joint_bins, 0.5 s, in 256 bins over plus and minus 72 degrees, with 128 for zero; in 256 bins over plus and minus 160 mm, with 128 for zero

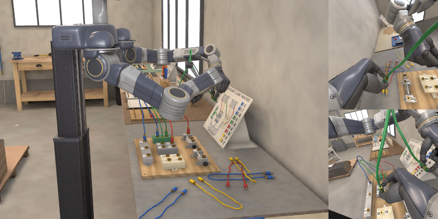R joints 17 68 -78 79 118 -72 -9, 351 99 1160, -71 16 -69, 21 98 0, 1, tips 11 35 124, 16 59 126, 6 45 62, -10 44 55, -22 42 50. L joints 53 83 -81 79 114 -71 -29, 514 178 1168, -22 -18 -96, -56 83 -3, 2, tips 13 -35 125, 16 -59 126, 7 -45 63, -10 -43 55, -22 -42 51. Torso joints 741. Base. Camera 385 -1483 1524, -6 97 -25, 100 6 -1

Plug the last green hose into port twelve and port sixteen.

128 128 128 128 128 128 128 0 128 128 128 128 128 128 128 128 128 128 128 128 128 128 128 128 128 128 128 128 128 128 0 128 128 128 128 128 128 128 128 128 128 128 128 128 128 128 128 128 128 128
